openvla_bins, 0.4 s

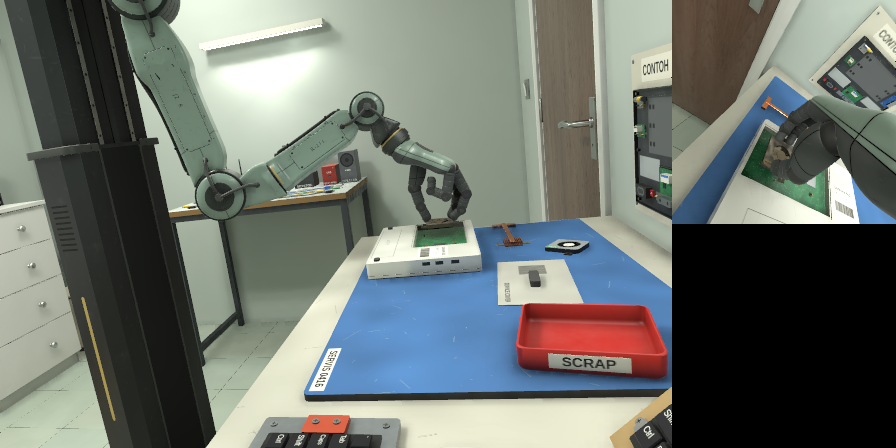R 219 -25 1025, 15 97 19, 96 -9 -28, 35, tips 18 30 149, 31 81 151, 8 87 150, -14 51 68. Base. Camera 273, -14 -97 -19

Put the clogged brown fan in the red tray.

132 134 72 128 128 128 45 128 128 128 128 128 128 128 128 128 128 128 128 128 128 128
